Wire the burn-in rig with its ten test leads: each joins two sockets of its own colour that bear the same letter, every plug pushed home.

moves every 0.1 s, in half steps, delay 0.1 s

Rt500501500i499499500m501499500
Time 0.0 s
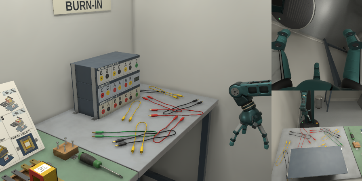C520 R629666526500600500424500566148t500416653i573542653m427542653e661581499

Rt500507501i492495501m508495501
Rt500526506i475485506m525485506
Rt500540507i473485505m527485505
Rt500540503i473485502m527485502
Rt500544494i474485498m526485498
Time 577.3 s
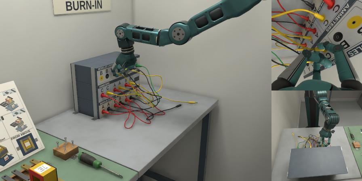C520 R479602577465581547430444544020t500530606i509505648m487507650e547543530

hold
Ri496498495m504498496
Ri511506498m489506498
hold
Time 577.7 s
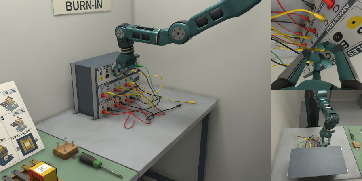C520 R479601577465581547430444544020t500530606i509505648m487508649e547543530

Ri511506498m489506498
Ri506503503m498501502
Ri500500505m504498504
Ri495497504m507496503
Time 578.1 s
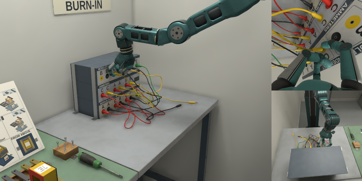C520 R478602578464581547430443544037t500529606i520512646m476514648e546542531

Ri496498503m505497502
Ri498499502m503498502
hold
hold
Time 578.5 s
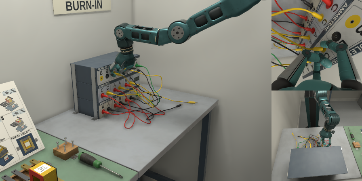C520 R478601577464580547430443544031t500530606i518510651m482510651e546542531

hold
R515500495505492506500
R530498487509484513500
R530500487507486510500
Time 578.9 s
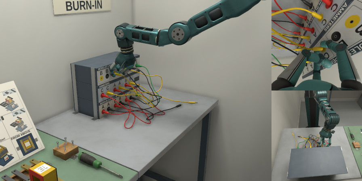C520 R479601577462579548430441541030t500530606i518510652m483510653e549546530

R513498496504494504500
R502500499
hold
hold
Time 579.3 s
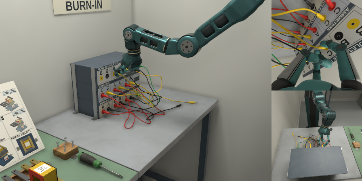C520 R483601576455575548431436535030t500530606i518510652m483510653e556555527

hold
Ri488493499m511493498
Ri479488487m522487486
Ri478487486m521488486
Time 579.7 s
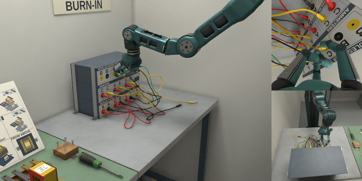C520 R482601576455575548431437535026t500529606i515509652m485509653e556555527

Ri479488484m521488484
Ri479488484m521488484
hold
hold
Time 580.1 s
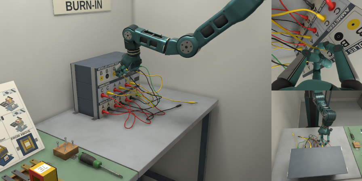C520 R482601576455575548431437535017t500529606i510506650m491505650e556555527

hold
hold
R490498507
R482498513
R478494518
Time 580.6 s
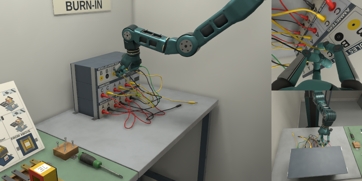C520 R482601576456576548430438535017t500530606i509505649m491505649e555555527

R474494520
R472496521
R474496520
R479496515
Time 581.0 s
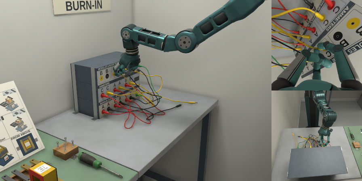C520 R481601577456577547430438535017t500529606i509505649m491505649e553551528

hold
hold
hold
R485496510
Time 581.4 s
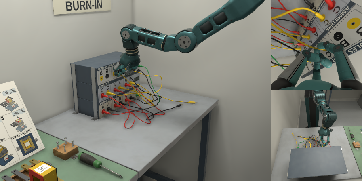C520 R481601577456577547430438535017t500530606i509505649m491505649e552551529

R492498506
R495498503
R498500501
R498500501
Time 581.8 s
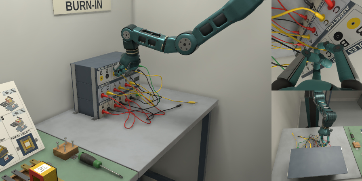C520 R481601577455576548431437535017t500530606i509505649m491505649e554553528

hold
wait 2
Ri496497495m504498495
Ri511506499m489506499
Ri511506498m489506498
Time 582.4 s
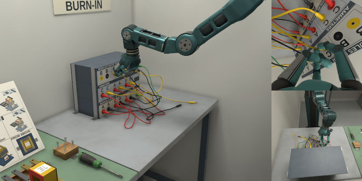C520 R481601577455576548431437535018t500530606i510506649m491505649e554554528

Ri511506498m489506498
Ri506504502m494504502
Ri500500504m500500504
Ri496498504m504498504
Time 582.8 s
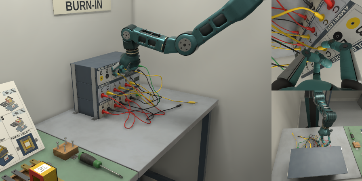C520 R481601577455575548431437535035t500530606i521512647m480512647e554553528

Ri496498503m504498503
Ri497498502
hold
hold
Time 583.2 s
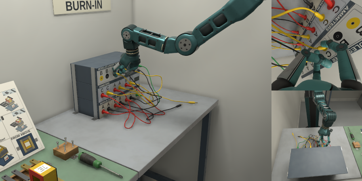C520 R481601577455575548431437535031t500530606i518511652m482510652e554553528

R522484491503502510500
R544468480506504521500
R563470479507506528500
R580484485509508531500
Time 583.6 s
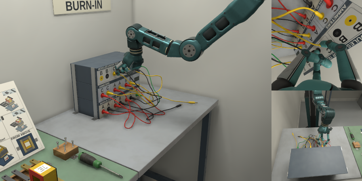C520 R485598575450571550436431534030t500529606i517510652m483510652e561561525

R592498492510510529500
R595502497510510524500
R595504502506508517500
R596508503502508513500
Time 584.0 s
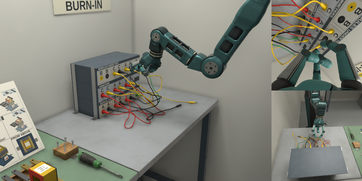C520 R504595573440556558455417533030t500530606i517510652m483510652e583576517

R595514506500508509500
R594520509500506504500
R590524511500504504500
R587530517500504504500
